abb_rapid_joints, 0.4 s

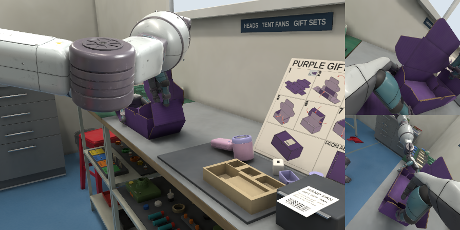R joints 104 43 -68 94 98 -79 -42, 738 -129 135, 0 -14 -99, 0 99 -14, 22, tips 21 26 153, 23 82 155, 9 54 92. L joints 95 57 -92 102 140 -4 0, 749 101 29, -3 -88 -47, -100 5 -4, 119, tips 24 18 150, 32 -129 154, 8 -124 156. Torso joints 392. Base. Camera 283 -1086 368, 44 86 -26, 88 -47 -6
T_ROB_R: MoveAbsJ [103.6,42.9,-68.5,94.2,97.8,-78.7,-42.4], vmax, fine, tool0;
T_ROB_R: g_MoveTo 21.7;
T_ROB_R: Set_thumb [20.6,26.2,153.1];
T_ROB_R: Set_index [23.0,82.3,155.0];
T_ROB_R: Set_middle [8.9,54.2,92.4];
T_ROB_L: MoveAbsJ [95.2,57.5,-91.8,101.9,140.4,-3.9,-0.3], vmax, fine, tool0;
T_ROB_L: g_MoveTo 119.0;
T_ROB_L: Set_thumb [23.5,18.2,150.2];
T_ROB_L: Set_index [31.5,-129.4,153.6];
T_ROB_L: Set_middle [7.7,-123.5,155.5];
Set_torso [392.0];
Set_base [0.0,0.0,0.0];

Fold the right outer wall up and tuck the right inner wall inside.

T_ROB_R: MoveAbsJ [97.6,49.8,-59.5,92.0,111.2,-75.7,-53.8], vmax, fine, tool0;
T_ROB_R: g_MoveTo 37.4;
T_ROB_R: Set_thumb [21.3,16.9,153.1];
T_ROB_R: Set_index [21.9,93.2,155.0];
T_ROB_R: Set_middle [8.9,54.5,91.8];
T_ROB_L: MoveAbsJ [93.6,57.4,-90.4,101.9,139.9,-3.5,-1.2], vmax, fine, tool0;
T_ROB_L: Set_thumb [22.6,16.1,151.2];
T_ROB_L: Set_index [31.4,-130.9,153.4];
T_ROB_L: Set_middle [6.8,-126.2,155.2];
Set_base [-0.2,-0.1,0.0];
